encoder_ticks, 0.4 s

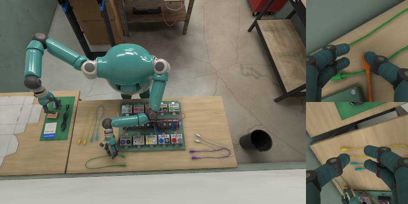R joints 94 143 -69 130 115 -70 -150, 310 -467 1056, 33 0 -94, -90 31 -32, 19, tips 0 -19 146, 12 18 147, -12 18 147. L joints 84 6 -62 79 5 -90 137, 594 -128 878, 81 2 -58, -30 -84 -44, 21, tips 0 19 146, 12 -18 147, -12 -18 147. Torso joints 433. Base. Camera 643 164 1951, -38 1 -93, 4 100 -1
3121,3677,1266,3527,3353,1257,343,19,0,-19,146,12,18,147,-12,18,147,3002,2118,1337,2950,2107,1023,3610,21,0,19,146,12,-18,147,-12,-18,147,433,0,0,2048

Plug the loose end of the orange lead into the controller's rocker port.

3120,3676,1266,3527,3352,1257,343,19,0,-19,146,12,18,147,-12,17,147,2996,2117,1334,2937,2104,1039,3617,21,0,19,146,12,-19,147,-12,-18,147,433,0,0,2048
